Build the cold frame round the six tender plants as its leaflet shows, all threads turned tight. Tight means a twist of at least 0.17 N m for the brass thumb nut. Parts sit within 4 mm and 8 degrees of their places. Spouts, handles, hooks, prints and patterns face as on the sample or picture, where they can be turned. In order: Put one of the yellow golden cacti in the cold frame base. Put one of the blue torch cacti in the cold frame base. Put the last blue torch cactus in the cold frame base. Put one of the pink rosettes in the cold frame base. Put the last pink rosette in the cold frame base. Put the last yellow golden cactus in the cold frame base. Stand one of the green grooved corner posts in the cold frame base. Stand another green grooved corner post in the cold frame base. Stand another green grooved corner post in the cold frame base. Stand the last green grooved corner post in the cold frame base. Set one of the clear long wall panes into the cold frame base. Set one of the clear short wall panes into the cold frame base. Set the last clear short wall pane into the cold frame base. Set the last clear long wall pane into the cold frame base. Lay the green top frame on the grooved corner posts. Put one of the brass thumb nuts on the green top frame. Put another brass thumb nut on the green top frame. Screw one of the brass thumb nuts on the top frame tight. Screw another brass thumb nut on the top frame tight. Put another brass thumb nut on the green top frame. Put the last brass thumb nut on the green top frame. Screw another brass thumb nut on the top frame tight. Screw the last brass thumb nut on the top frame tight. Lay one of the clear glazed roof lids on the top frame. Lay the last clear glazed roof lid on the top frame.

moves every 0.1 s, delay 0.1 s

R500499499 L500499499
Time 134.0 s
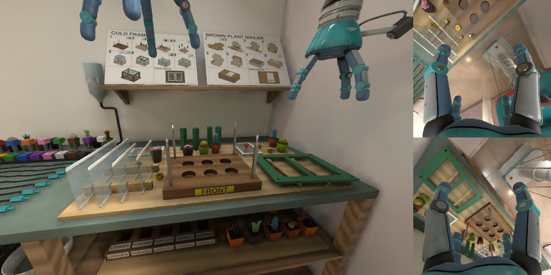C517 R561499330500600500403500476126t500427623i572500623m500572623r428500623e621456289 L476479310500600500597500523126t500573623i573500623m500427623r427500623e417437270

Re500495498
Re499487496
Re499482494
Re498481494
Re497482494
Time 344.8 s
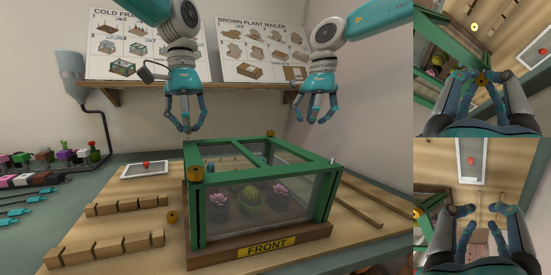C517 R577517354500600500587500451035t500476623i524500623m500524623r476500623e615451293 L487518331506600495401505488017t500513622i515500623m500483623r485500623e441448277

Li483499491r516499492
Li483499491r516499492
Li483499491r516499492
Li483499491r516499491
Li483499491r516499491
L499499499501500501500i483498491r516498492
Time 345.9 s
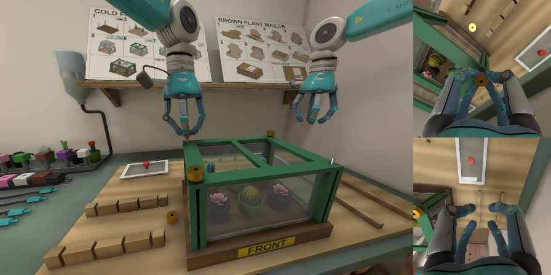C517 R577516354500600500587500451035t500476623i524500623m500524623r476500623e616451293 L486520331504600496401504488017t500513622i515500623m500483623r485500623e441449277

L500503499i483498491r516498491
L500503499i483498491r516498492
L500502499i483498491r516498492
Li483498491r516498492
L500499499i483498491r516498492
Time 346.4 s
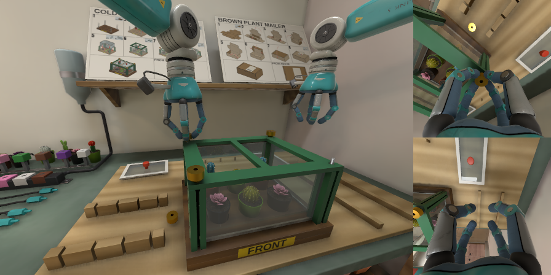C517 R577516354500600500587500451035t500476623i524500623m500524623r476500623e615451293 L486522331504600496401504488017t500513622i515500623m500483623r485500623e441450277

L500499499i483498491r516498492
Li483498491r516498491
Li483498491r516498491
Li483498491r516498491
R495499498 Li483498491r516498491
R486499496500500499500 Li483498491r516498492
R475498494 Li483498491r516498491
R463498492e484494509 Li483497491r516497491
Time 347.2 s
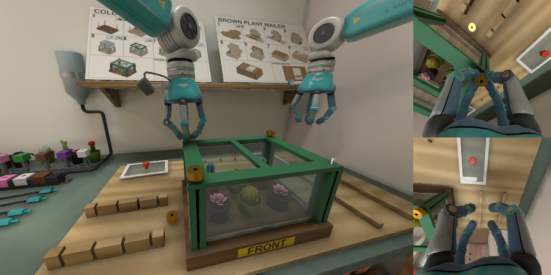C517 R575517354500600500587500451035t500476623i524500623m500524623r476500623e614451294 L486522331504600496401504488017t500513622i515500623m500483623r485500623e441450277

R460498491 Li483497491r516497492
R468498492 Li483497491r516497492
R480499495 Li483497491r516497492
Lt500491495i483497491r516497491
R498498498 Li483497491m499517491r516497491
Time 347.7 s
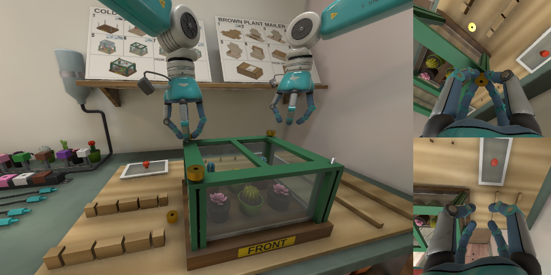C517 R559516350501600500587499451035t500476623i524500623m500524623r476500623e607449298 L486522331504600496401504488017t500513622i515500623m500483623r485500623e441450277

Li483497491r516497491
Li483497491r516497491
Re498496500 Li483497491r516497491
R500499499e493487499 Li483497491r516497491
Re489480498 Li483497491r516497491
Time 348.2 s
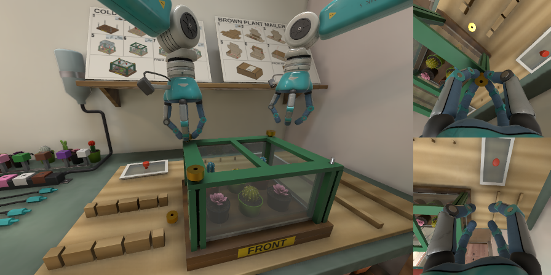C517 R558517350500600500587500451035t500476623i524500623m500524623r476500623e607448298 L486522331504600496401504488017t500513622i515500623m500483623r485500623e441450277

Re487479498 Li483497491r516497491
Re486480498 Li483497491r516497491
Re485480497 Li483497491r516497491
Re483481498 Li483497491r516497491
Re482481497 Li483497491r516497491
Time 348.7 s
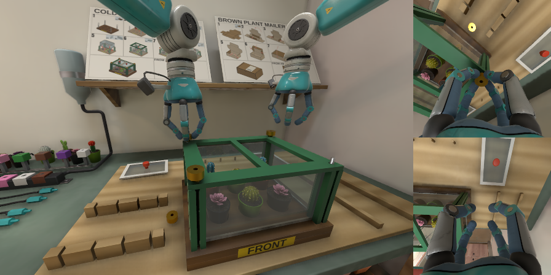C517 R558517350501600500587499451035t500476623i524500623m500524623r476500623e600437296 L486522331504600496401504488017t500513622i515500623m500483623r485500623e441450277

Re481482497 Li483497491r516497491
Re480483498 Li483497491r516497491
Re479485498 Li483497491r516497491
Re484489498 Li483497491r516497491
Li483497491r516497491
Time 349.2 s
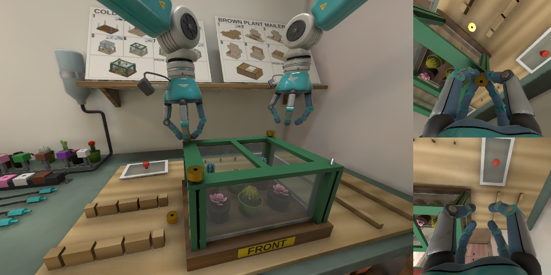C517 R558517350501600500587499451035t500476623i524500623m500524623r476500623e590428295 L486522331504600496401504488017t500513622i515500623m500483623r485500622e441450277

Lt500492495i483497491r516497491
Li483497491r516497491
Li483497491r516497491
Li483497491r516497492
Rt500498500i496500501m500502500 Li483497491r516497492
Ri491500497 Lt500492496i483497491r516497492
Rt500498500m500502500 Li483497491r516497492
Ri491500497 Li483497491r516497491
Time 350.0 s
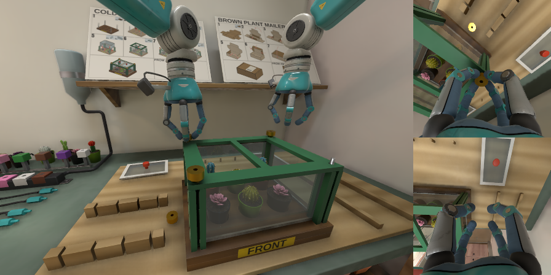C517 R558517350501600500587499451038t500474623i519500622m500525623r476500623e588427294 L486522331504600496401504488017t500514622i515500623m500483623r485500623e441450277

Ri491500496 Li483497491r516497491
Ri492500496 Li483497491r516497491
Ri492500496 Li483497491r516497492
Ri492500495 Li483497491r516497492
Ri492500495 Li483497491r516497492
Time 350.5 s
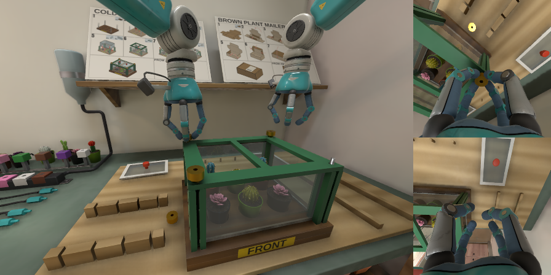C517 R558517350501600500587499451039t500474623i507500617m500526623r476500623e588427294 L486522331504600496401504488017t500514622i515500623m500483623r485500623e441450277

Ri492500495 Li483497491r516497491
Ri493500495 Li483496491r516497491
Ri493500494 Li483496491r516496491
Ri493500494 Li483496491r516496492
Ri494500494r504500501 Li483496491r516496492
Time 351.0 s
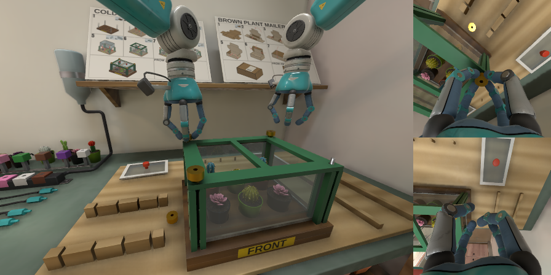C517 R558517350501600500587499451039t500474623i496500609m500526623r476500623e588427294 L486522331504600496401504488017t500514622i515500623m500483623r485500622e441450277

Ri494500494r508500497 Li483496491r516496492
Ri494500494r509500497 Li483496491m499518491r516496491
Ri494500493r509500496 Li483496491m499518491r516496491
Ri495500493r508500496 Li483496491m499517491r516496491
Ri495500493r508500496 Li483496491m499517491r516496491
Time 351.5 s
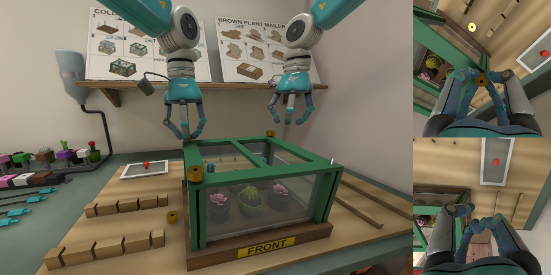C517 R558517350501600500587499451039t500474623i488500600m500526623r485500620e588427294 L486522331504600496401504488017t500514622i515500623m500483623r485500622e441450277

Ri495500493r508500496 Li483496491m499517491r516496491
Ri496500493r508500495 Li483496491r516496492
Rr508500495 Li483496491m499518491r516496492
Ri499500496r507500495 Li483496491m499518491r516496491
Ri499500496r507500495 Li483496491m499517491r516496491
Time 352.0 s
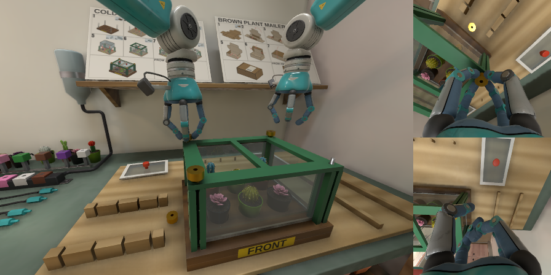C517 R558517350501600500587499451039t500474623i482500591m500526623r495500615e588427294 L486522331504600496401504488017t500514622i515500623m500483623r485500623e441450277

Ri499500496r507500494 Li483496491m499517491r516496491
Ri499500496r507500495 Li483496491m499517491r516496491
Ri500500496r506500495 Lt500495498i490498495m500511495r510498495
Ri500500497r506500496 Lt500499499i498500499m500502499r502500499
Ri500500497r506500496e504503501 L499497499t500501500i501500500m500499500r499500500
